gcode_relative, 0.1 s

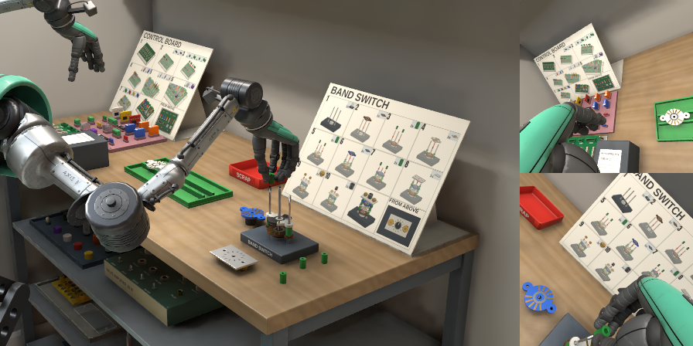R 351 -618 994, 0 1 -100, 94 -33 0, 4, tips 15 36 124, 22 55 126, 4 55 126, -13 49 122, -28 51 109. L 506 -67 1127, 0 0 -100, -100 0 0, 96, tips 15 12 123, 21 -106 124, 4 -106 125, -13 -107 122, -28 -104 102. Base. Camera -989 -1151 1525, 87 36 -34, 39 -92 1

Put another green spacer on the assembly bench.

T1 G91 G1 X-7.8 Y-9.3 Z4.1 A-0.1 B0.2 C-0.7 S0.3
